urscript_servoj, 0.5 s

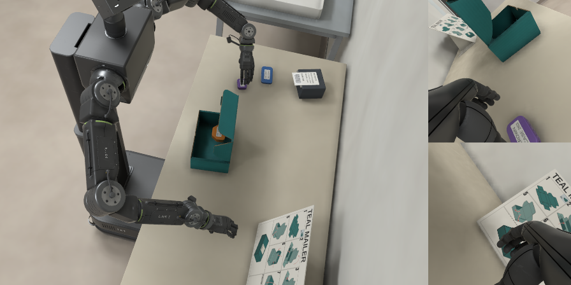R joints 51 69 -87 92 40 -17 36, 519 -361 903, 14 -3 -99, 94 33 12, 62, tips 12 2 105, 18 77 105, 3 77 105, -10 77 102, -23 75 92. L joints 35 67 -64 72 123 -54 -94, 433 398 875, 0 0 -100, -30 95 0, 81, tips 12 9 104, 18 -87 105, 3 -88 106, -11 -88 102, -23 -85 87. Torso joints 854. Base. Camera 548 -941 2373, -8 53 -84, 97 24 6
servoj([0.8973, 1.2031, -1.5208, 1.6051, 0.6944, -0.2939, 0.6204]) # right
rq_move(59) # right
set_thumb([0.012, 0.002, 0.105]) # right
set_index([0.018, 0.077, 0.105]) # right
set_middle([0.003, 0.077, 0.105]) # right
set_ring([-0.010, 0.077, 0.102]) # right
set_little([-0.023, 0.075, 0.092]) # right
servoj([0.6154, 1.1666, -1.1194, 1.2580, 2.1395, -0.9429, -1.6436]) # left
rq_move(0) # left
set_thumb([0.012, 0.009, 0.104]) # left
set_index([0.018, -0.087, 0.105]) # left
set_middle([0.003, -0.088, 0.106]) # left
set_ring([-0.011, -0.088, 0.102]) # left
set_little([-0.023, -0.085, 0.087]) # left
set_torso([0.854])
set_base([0.000, 0.000, 0.0000])

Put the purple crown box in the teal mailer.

servoj([0.8963, 1.2039, -1.5197, 1.6063, 0.6925, -0.2940, 0.6219]) # right
set_thumb([0.013, 0.002, 0.104]) # right
set_index([0.018, 0.076, 0.105]) # right
set_little([-0.023, 0.078, 0.090]) # right
servoj([0.5786, 1.0001, -1.1005, 1.0159, 2.1396, -0.9713, -1.7984]) # left
set_thumb([0.012, 0.009, 0.105]) # left
set_little([-0.023, -0.086, 0.087]) # left
set_base([0.000, 0.000, 0.0001])
